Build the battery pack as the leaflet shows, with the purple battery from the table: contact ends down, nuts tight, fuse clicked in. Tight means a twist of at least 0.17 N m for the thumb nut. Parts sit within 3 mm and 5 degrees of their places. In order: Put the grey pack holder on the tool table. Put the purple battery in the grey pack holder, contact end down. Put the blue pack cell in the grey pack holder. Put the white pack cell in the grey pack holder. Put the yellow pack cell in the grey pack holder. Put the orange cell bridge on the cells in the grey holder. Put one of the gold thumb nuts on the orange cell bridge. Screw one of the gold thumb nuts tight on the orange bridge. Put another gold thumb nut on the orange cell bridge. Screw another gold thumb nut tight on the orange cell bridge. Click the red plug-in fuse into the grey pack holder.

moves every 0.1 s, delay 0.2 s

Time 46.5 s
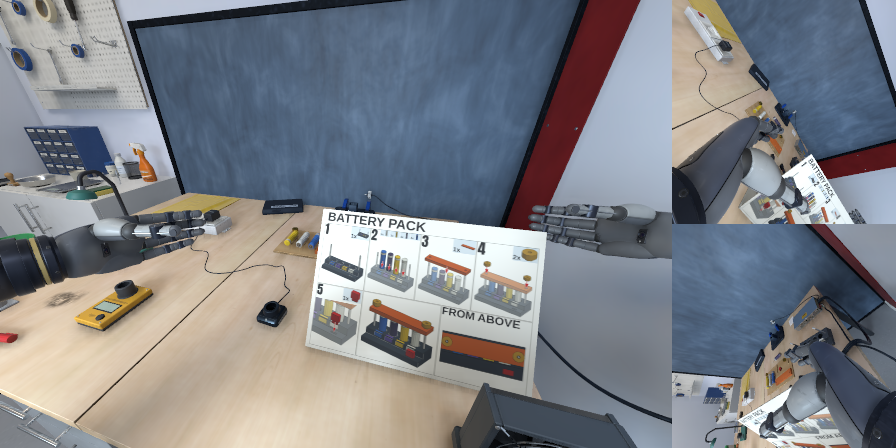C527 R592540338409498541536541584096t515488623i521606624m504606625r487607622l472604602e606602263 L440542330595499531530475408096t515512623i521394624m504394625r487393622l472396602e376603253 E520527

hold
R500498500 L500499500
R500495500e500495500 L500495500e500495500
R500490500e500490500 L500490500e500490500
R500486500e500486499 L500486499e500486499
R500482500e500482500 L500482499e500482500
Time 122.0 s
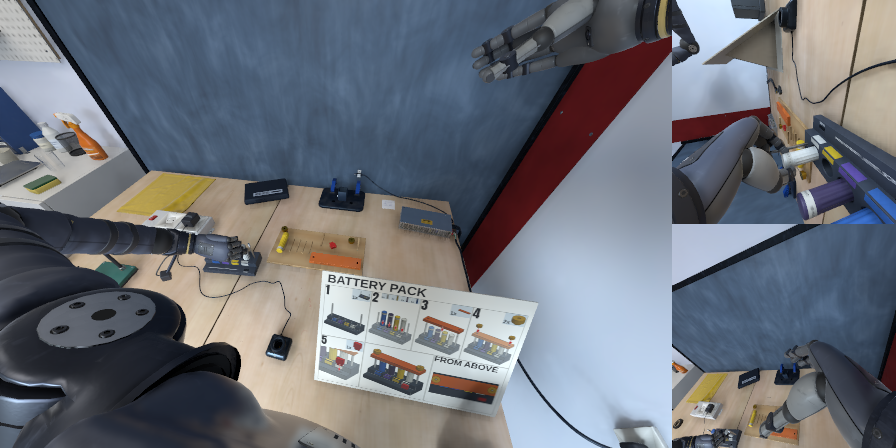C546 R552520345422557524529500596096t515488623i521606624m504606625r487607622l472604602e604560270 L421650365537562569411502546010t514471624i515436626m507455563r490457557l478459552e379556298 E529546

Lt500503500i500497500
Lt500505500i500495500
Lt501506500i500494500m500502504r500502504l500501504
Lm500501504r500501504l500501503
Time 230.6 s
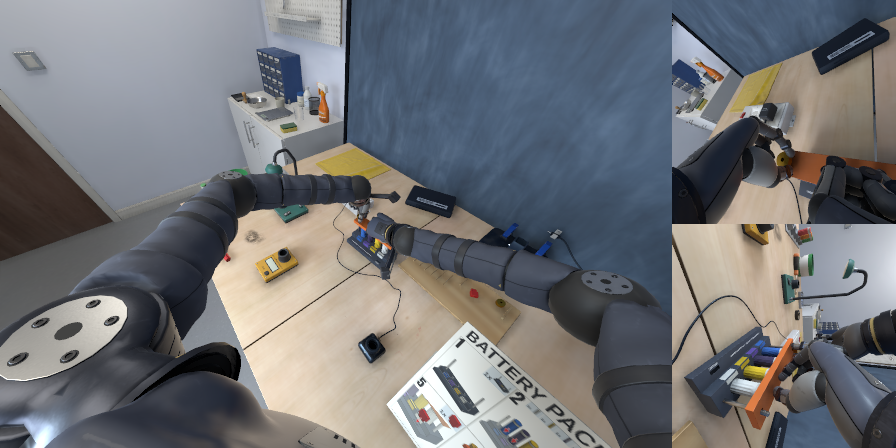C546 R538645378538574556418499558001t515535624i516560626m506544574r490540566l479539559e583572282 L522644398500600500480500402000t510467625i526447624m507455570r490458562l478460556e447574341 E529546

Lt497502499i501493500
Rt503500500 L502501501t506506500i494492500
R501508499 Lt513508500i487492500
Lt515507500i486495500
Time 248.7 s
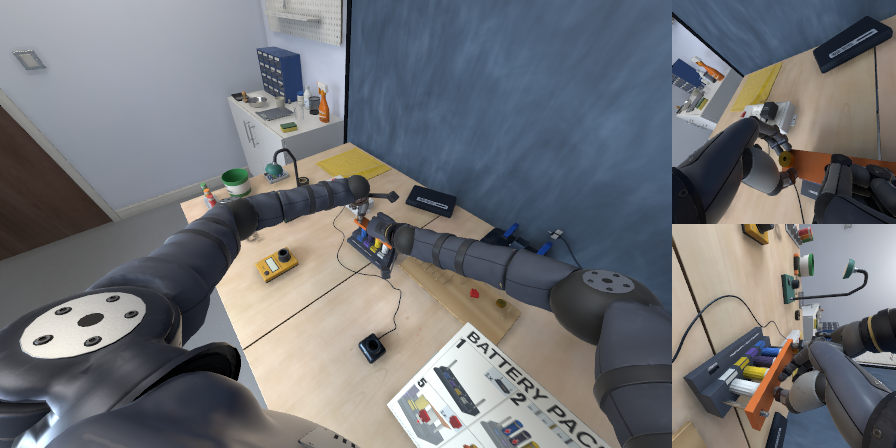C546 R539644378538574555418499558002t515535624i516559625m506544574r490540566l479539559e583572281 L521644398500600500481499402022t516472624i524435625m506435625r490459565l478461560e446587336 E529546

Lt499497500i500505500m500499500
Lt500495499i500503499m500504499
Lt502483495i499508497m500510496r500500498l501500498
Lt502479492i498511496m500513495r500500497
Ll501500497
Rt504499500 L501501500500505500500t502479493i498511496m499512495r500500497
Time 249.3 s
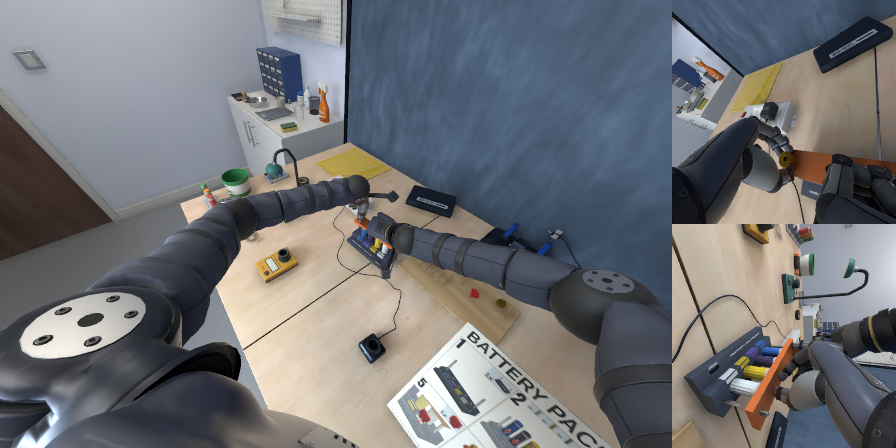C546 R539644378539574555418500558001t514536625i516560625m506544574r490540566l479539559e583572281 L521644398500600500481499402016t516469624i524438625m506437625r490459564l479461558e446587336 E529546

L501501500500512500500t501480493r500500497l501500498
L500500500500517500500t501478492i498512496m499513495l500500498
Ri501501501 L500500500500519500500t500480493m500512495r500500497l500500498
L501500500500519500500t500478492l500500498
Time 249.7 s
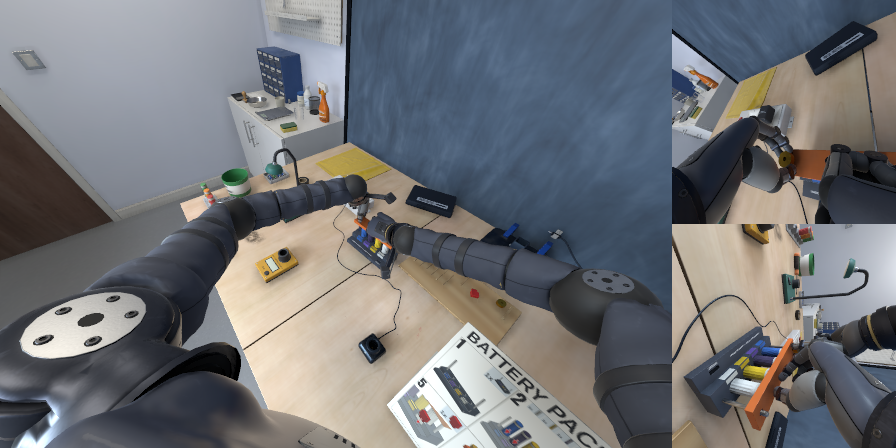C546 R539644378539574555418500558001t514535625i516559625m506544574r490540566l479539559e583572281 L521644398500600500466500406016t517468624i524438625m505438625r490459560l479461555e443586336 E529546

Rt503500499i500501501 L501501500500518500500t500476490i497514495m500513494r500499497l500499498
Rt503500499 L501501500499514500500t500473489i497515495m500515494l500499498
R501507499i500502501 Lt499472488i497517494m500515493
Rt503500500 L502500500t497473489r500499499l500499499
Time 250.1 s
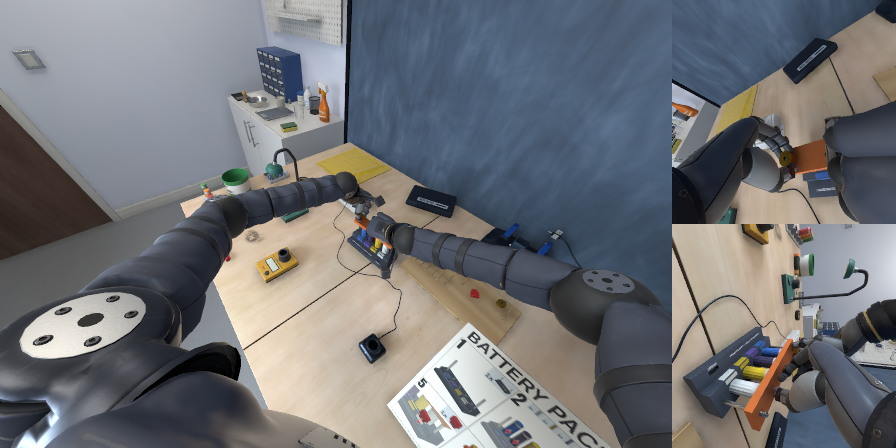C546 R539644378539574555418499558001t515535624i516558625m506544574r490540566l479539559e583572281 L521644398499600500444500417014t519467623i523437625m505439625r490459557l478460553e440585336 E529546

Lt497473488l500499499
hold
Ri500503501 L502501500500505500500t496472488r499499499l500499499
L502501500500513500500
L502501500500517500500
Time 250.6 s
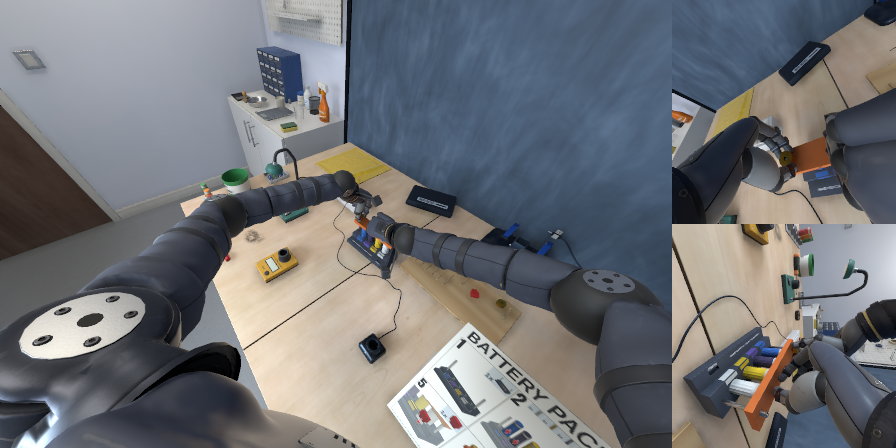C546 R539644377538574555418499558001t515535624i516558626m506544574r490540566l479539559e583572281 L521644398499600500442499418013t519467624i523438625m504439625r490458556l478459551e440585336 E529546

Rt502500501 L502501499499519500500t494473488m501513494
L502500499499515499500
hold
Ri500503500
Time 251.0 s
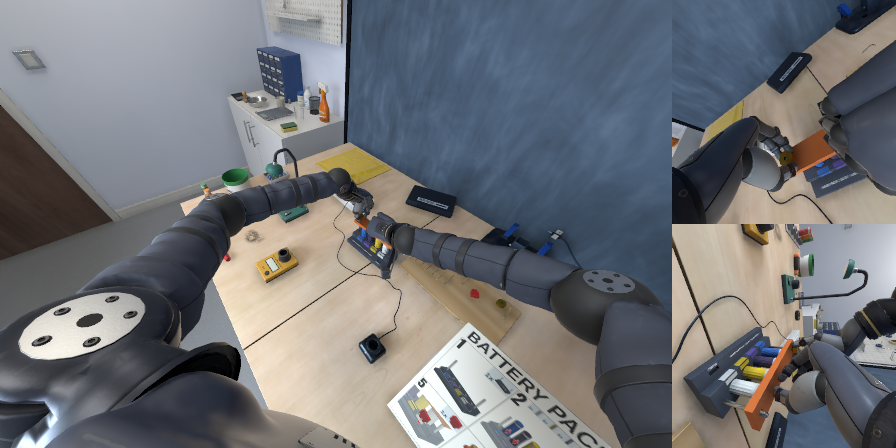C546 R539644377539574555418499558001t515535624i516558626m506544574r490540566l479539559e583572281 L521644399499600500425499434013t520467624i523437625m504440625r489457556l478458551e440585336 E529546

Lt492473488
Ri500503500 L501501501500500500500
Rt503498501
hold
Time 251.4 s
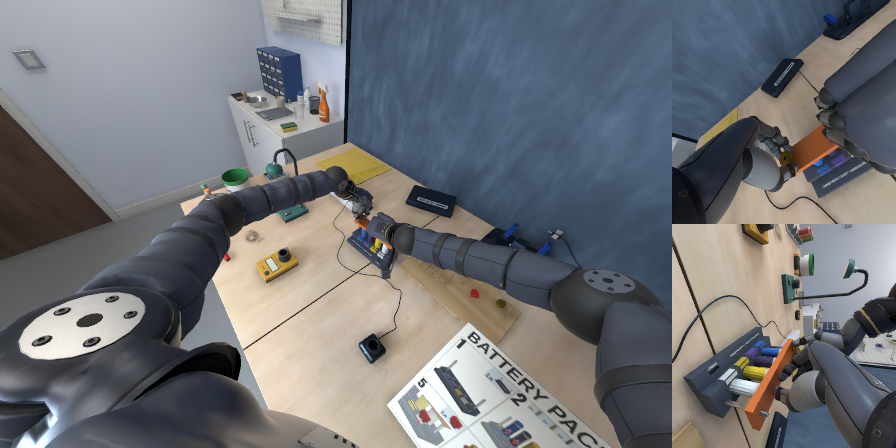C546 R539644377539574555418500558001t515536624i516559625m506544574r490540566l479539559e583572281 L521644398500600500423500436013t519467624i523438625m504440625r489457556l478458551e440585336 E529546

Lt491473488
hold
Lt496485495i499509497m501507497
Rt503497501 Lt501498500i500501500m500501500
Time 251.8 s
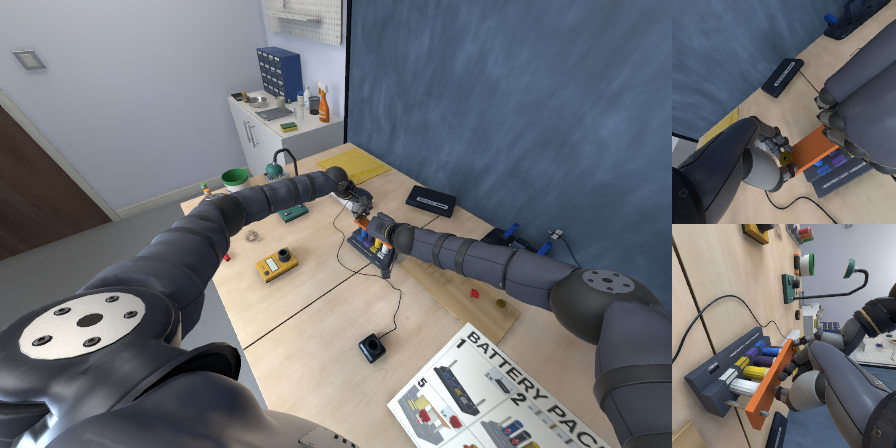C546 R539644378539574555418500558001t514536624i516560625m506544574r490540566l479539559e583572281 L521644399500600500423500436014t517467624i523438625m504440625r489457556l478458551e440585336 E529546

Lt502501500i500498500m500499500
Rt503496500 Lt501502500i499497500m500498500
Ri500501501 Lt500503500i499496500m500496500
Lt499505500i500494500m500493500r500501502l500501501
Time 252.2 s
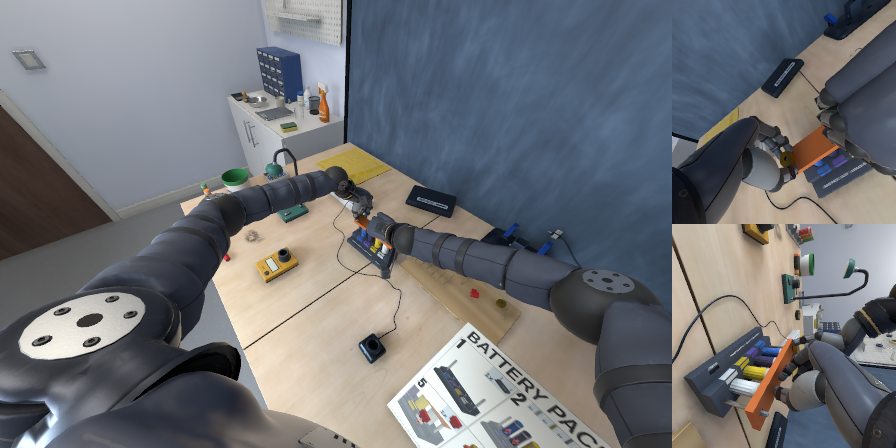C546 R539644378539574555418500558001t514535624i516559625m506544574r490540566l479539559e583572281 L521644399500600500423500436019t519470624i523435625m504438625r489457556l478458551e440585336 E529546

Lt498505500i500496500m501493500r500501504l500501502
Lt498503500l501502505
Lt498501500m502499500r500501506l501501503
Ll501501505
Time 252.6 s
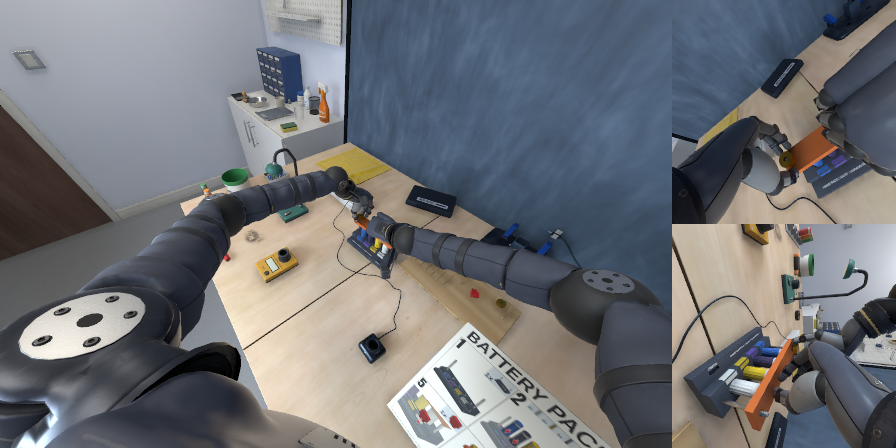C546 R539644378538574555418499558002t515534624i516559626m506544574r490540566l479539559e583572281 L521644399500600500423500436030t517475624i523430625m505430625r490458559l478459553e440585336 E529546

Rt502499501 L500501500500493500500t499500500r500499503l501501504e499505498
L501501499499476501500r500500502l501501503e503516494
L502501499499463501500r500500502e510520493
L502501501501456500500r500501502l500500501
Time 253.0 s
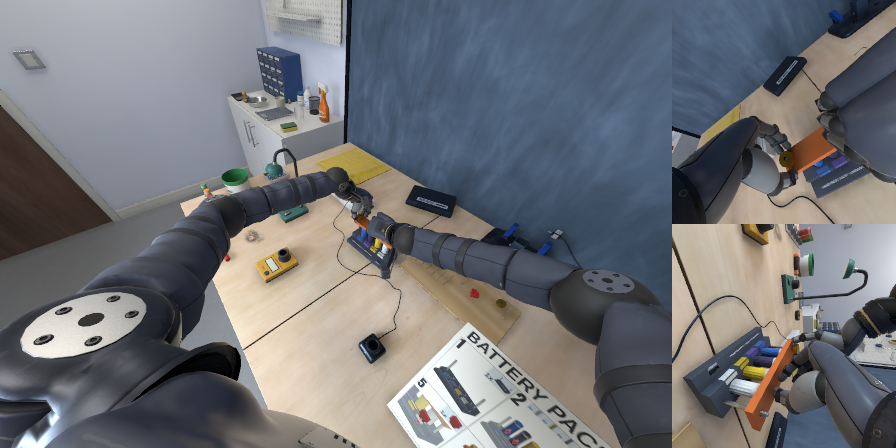C546 R539644378539574555418499558002t515534624i516559626m506544574r490540566l479539559e583572281 L521644398499600499434499425030t516475624i523430625m506431625r490459564l479461558e440588335 E529546

Ri500502500 L501500502501459500500
L501500502501476500500
Rt503499501
L500501501500499501500
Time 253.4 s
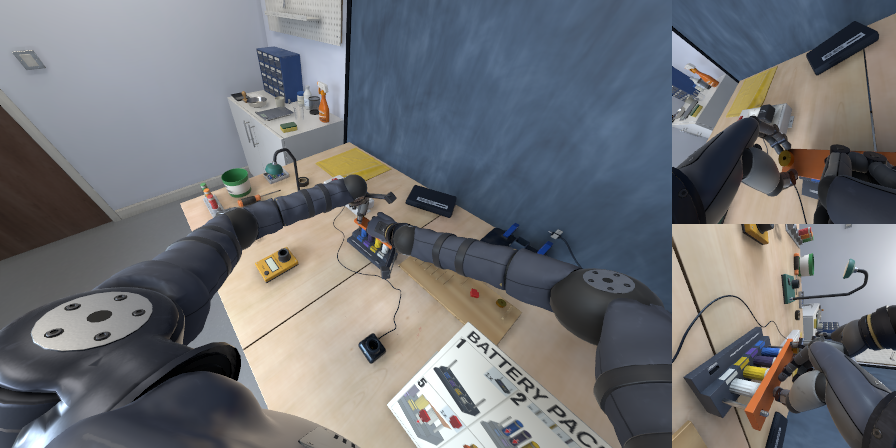C546 R539644378539574555418499558002t515535624i516560626m506544574r490540566l479539559e583572281 L521644398500600500480500402030t516475624i523430625m506431625r490459566l478461559e446593333 E529546

L500501501
hold
Lt499496500i501505500m500505500
Rt503499500i500501500
Lt500496500i500506500m500505500
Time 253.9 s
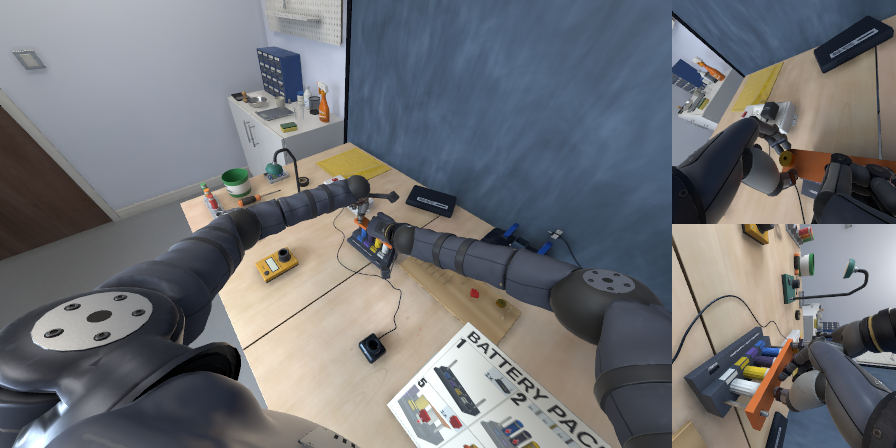C546 R539644378539574555418500558002t514535625i516560625m506544574r490540566l479539559e583571281 L521644398499600500481500402028t515475624i523431626m506432625r490460566l478461559e447593333 E529546

Lt500496500i500506500m499500500
Ri500500501 Lt500496500i500506500m500500499
Lt500496500i500501499
Lt501494498i499505498m500505498
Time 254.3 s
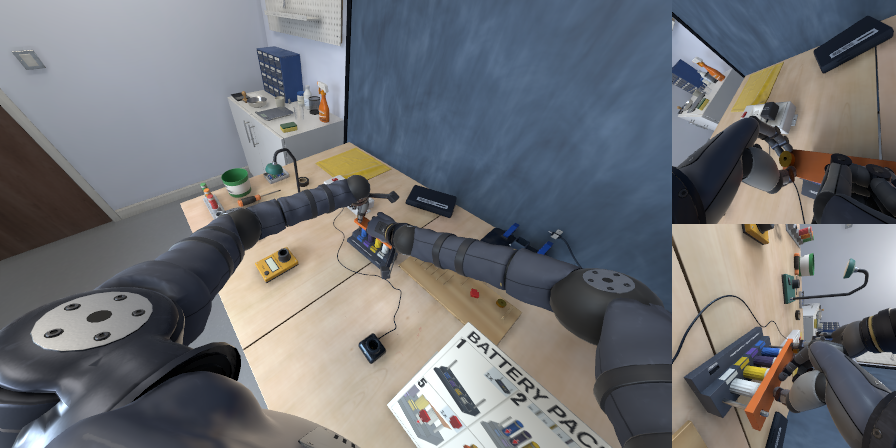C546 R539644377539574555418500558002t514534625i516560625m506544574r490540566l479539559e583571281 L521644398499600500481500402019t515470624i524437626m506434626r490460566l478461559e447592333 E529546

Lt502482494i498512496m499510497r500500497l501500498
Rt503500500 Lt503472488i497518494m499515494
Lt502476490i497515495m500513495r500500497l501500497
L500501501500502500500t502480493i497512496m500510496r500500497
L500501501500509500500l501500497
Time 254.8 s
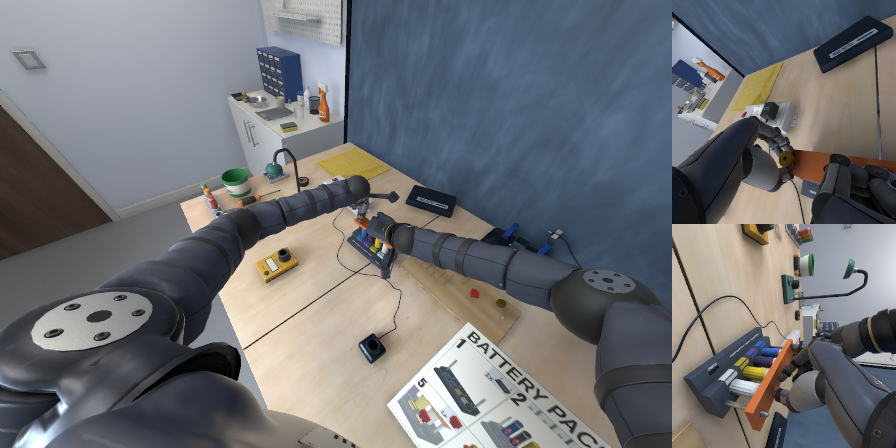C546 R538644377538574555418499558002t514534625i516559626m506544574r490540566l479539559e583572281 L521644398499600500481500402015t515467624i524439625m506436625r490460563l479461558e447592333 E529546

Rt503501500 L500501501499516500500r500500497
L500501501499519500500l500500498
Ri500501500 L501501501500519499500t500478491i498514495m500510496r500499497l500500498
L501501500500519499500t499474489i498516494m500511496l500499498
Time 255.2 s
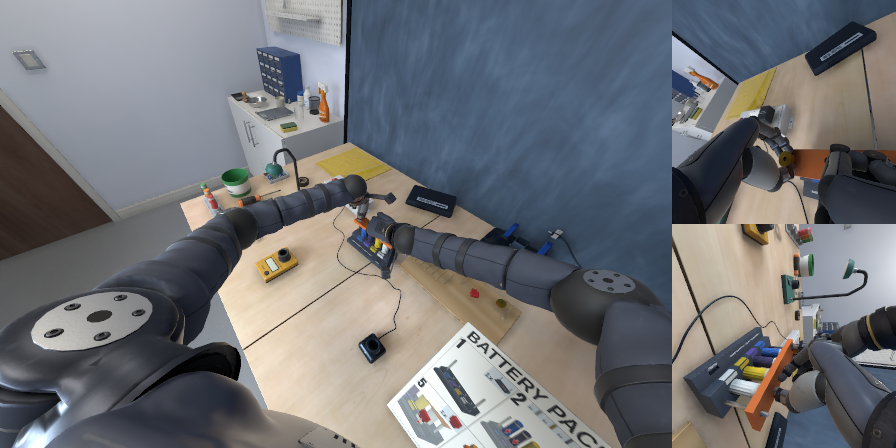C546 R539644378538574556418499558002t515534625i516559626m506544574r490540566l479539559e583572281 L521644398499600500465499406015t517468624i523438626m506437624r490460560l479461554e444592334 E529546

L501501500500516500500t498471487i498517493m500511495r500499498
Ri501501500 L501501501500509500500i497518493m500512495r500499498l500499499
Ll500499499
Lt497472488r500499499
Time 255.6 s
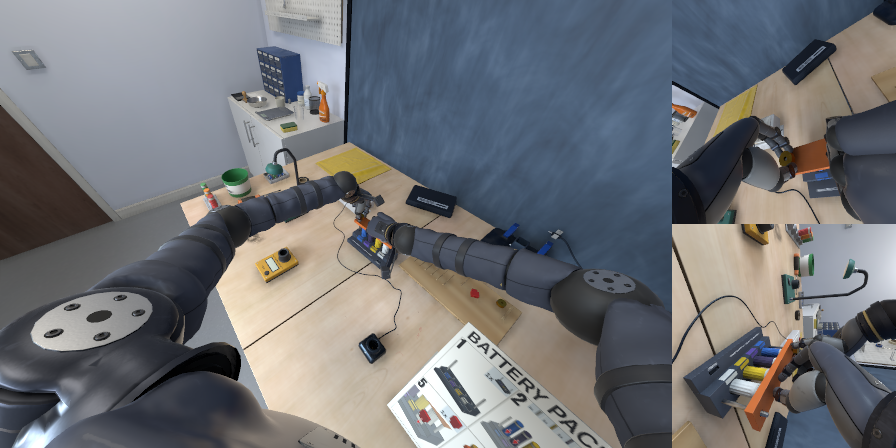C546 R539644377539574555418499558002t514534625i516559626m506544574r490540566l479539559e583571281 L521644398500600500444500417014t519467624i524438625m506438624r490459558l479460552e441591334 E529546

Rt503501500i500501500
L501501500500503500500
L501501500499510500500
L501501500499516500500
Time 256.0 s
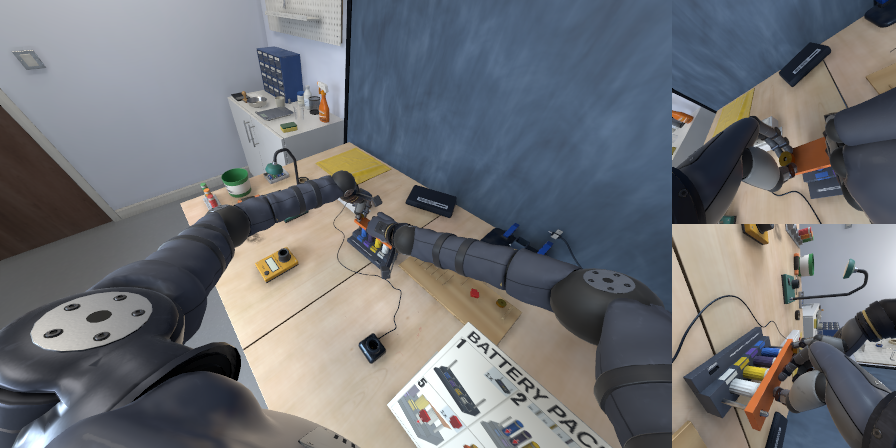C546 R539644377539574555418499558002t514535624i516559625m506544574r490540566l479539559e583571281 L521644398500600500442500419014t518467624i523438626m506438625r490458556l478459551e441591334 E529546

L501501500500518500500
Ri501500500 L501501500500517500500t496472488i498517494r499499499l500499499
Rt504502499 L501501501500510500500
hold
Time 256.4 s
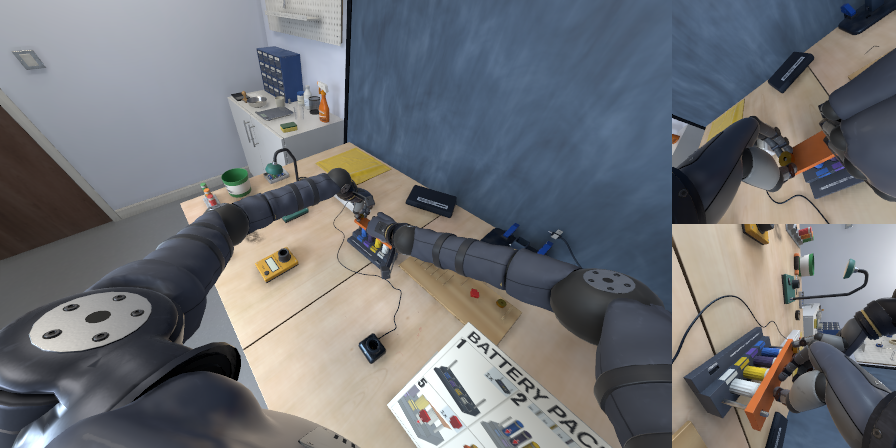C546 R539644377539574555418500558002t514535624i516559625m506544574r490540566l479539559e583571281 L521644398500600500424500434014t518467624i524438626m506438625r490458556l478459551e441589334 E529546

hold
hold
L501501500499508500500
L501501500500515500500
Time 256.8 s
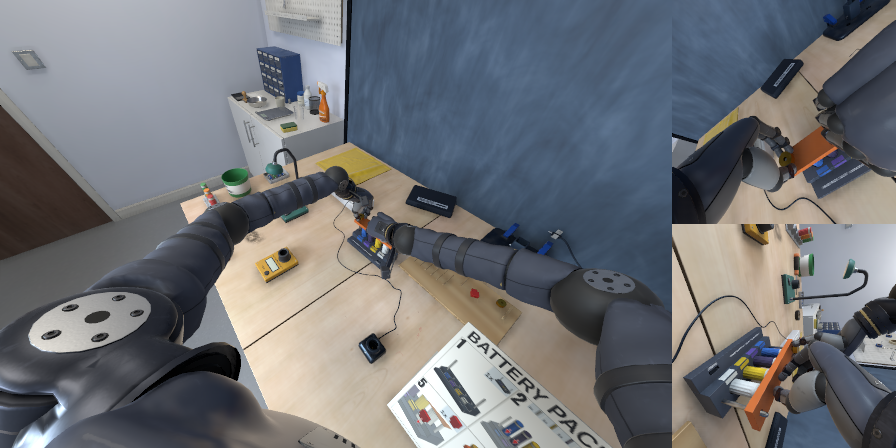C546 R539644378539574555418499558001t515535624i516559625m506544574r490540566l479539559e583571281 L521644398500600500423500436014t517468624i524439626m506437625r489457556l478458550e441589334 E529546

Rt503500501i500500501 L501501500500512500500e502496502
Lt496472487i497516494
hold
hold
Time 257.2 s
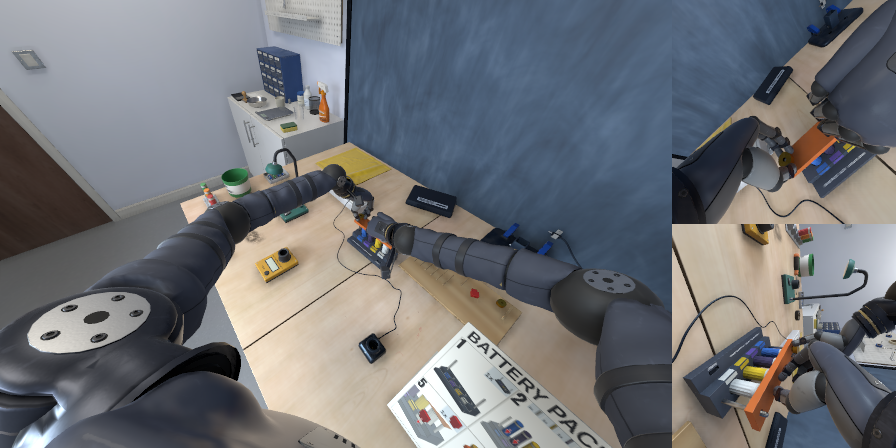C546 R539644378538574555418499558001t515536624i516559625m506544574r490540566l479539559e583572281 L521644398500600500415500448013t517467624i525440625m506437625r489457556l478458550e441588335 E529546

Lt497479492i498510496m500510496
Lt498493498i499503499m500504499
Rt503499500 Lt500501500i500499500m500499500
Lt500502500i500498500m500498500
R501507500i500501500 Lt500503500i500497500m500497500
Lt500503500i500496500m500496500
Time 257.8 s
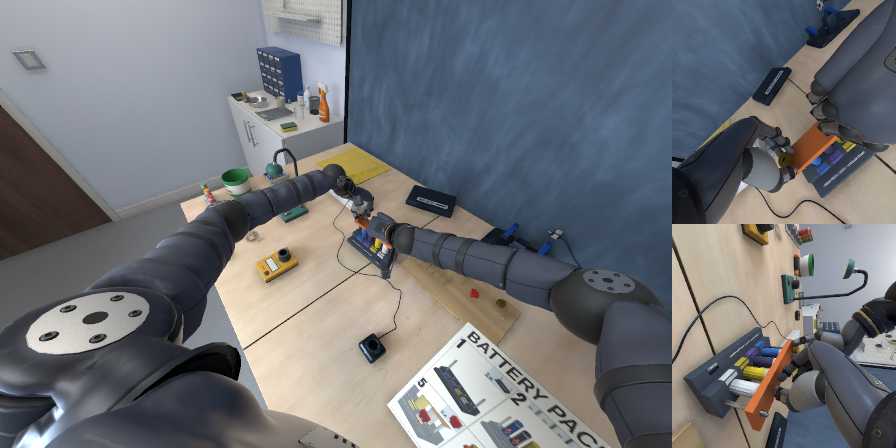C546 R538644378538574555418499558001t515536624i516558626m506544574r490540566l479539559e583572281 L521644398500600500414500448017t518470624i525439625m506435625r489457556l478458550e441588335 E529546

R501508500t503499501 Lt498506500i499492500m500494500r500502504l500502504
Ri500501500 Li499494500m500497500r500501504l500501503
Lt498503500r500502507l501502505
Rt503498500 Ll501501502
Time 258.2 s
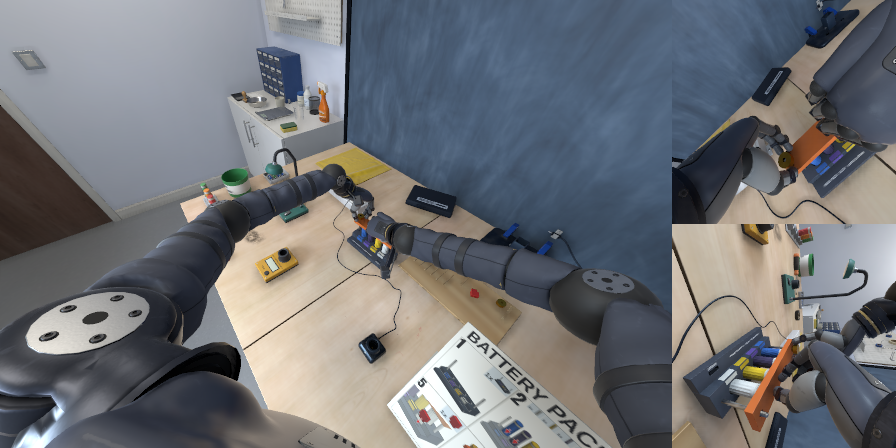C546 R539644378539574555418499558001t515536624i516559625m506544574r490540566l479539559e583572281 L521644398500600500414500448029t516475624i524432625m506430625r490459559l478460553e441588335 E529546

L501501502500497500500r500500504
L501502501500483500500r500500502l500500502e499510495
L500502500499468500500r500500502e502523489
L501501500500459500500e512533484
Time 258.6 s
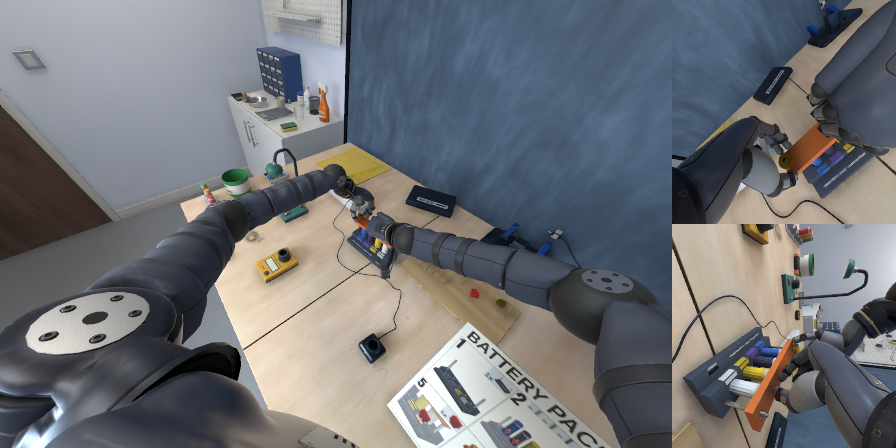C546 R538644378539574555418499558001t515535624i516558625m506544574r490540566l479539559e583572281 L521644398500600500420500440030t515476624i524431625m506430625r490459564l478461556e441590334 E529546

L500501502500452501500r500500501l501500502e523530485
Rt503498501 L500501502500454501500
Ri500502500 L501500502501472500500r500500501
Ll500500501
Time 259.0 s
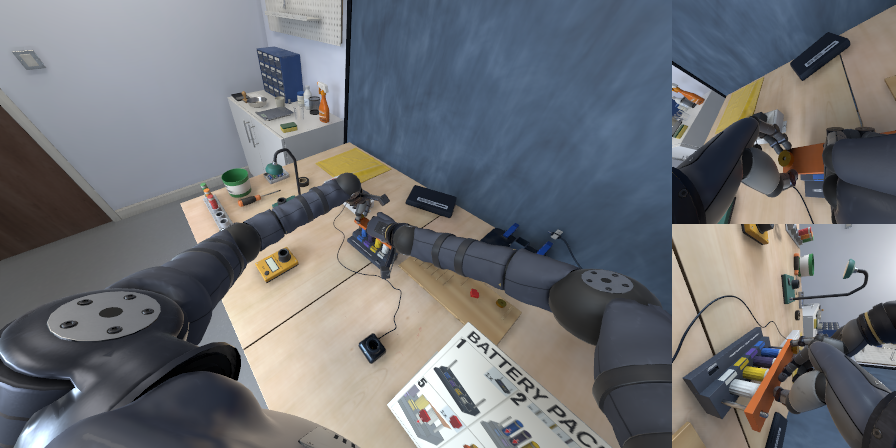C546 R538644378539574555418499558001t515535624i516558625m506544574r490540566l479539559e583572281 L521644398500600499472499404030t515476624i524431625m506430625r490460566l479461559e448601329 E529546

Ri500502501
hold
Rt504498501 Lt500496500i500505500m501504500
hold
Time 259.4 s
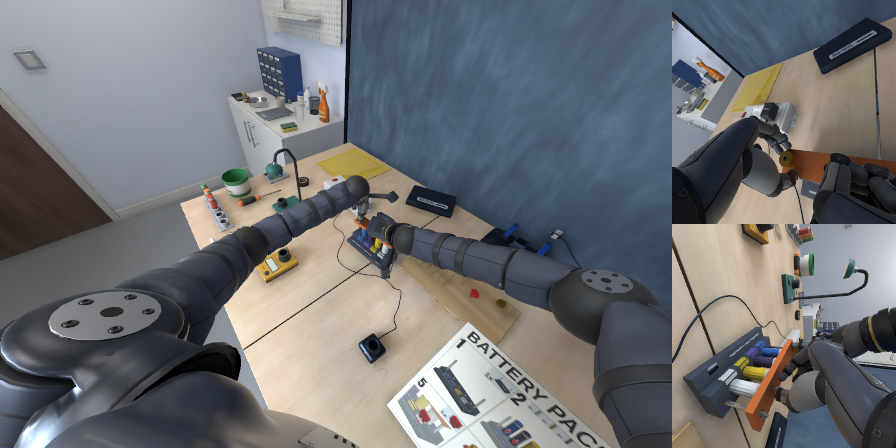C546 R539644378539574555418499558001t514535624i516558625m506544574r490540566l479539559e583572281 L521644398500600500480500402030t515476624i524431625m506430625r490460566l478461559e450602328 E529546

Li500505500m500505500
Lt500497500i500506500m500505500
Lt500497500i500506500m500502500
Li499500500m500499500
Ri500503501 L500502500t500499500i499503499m500502499
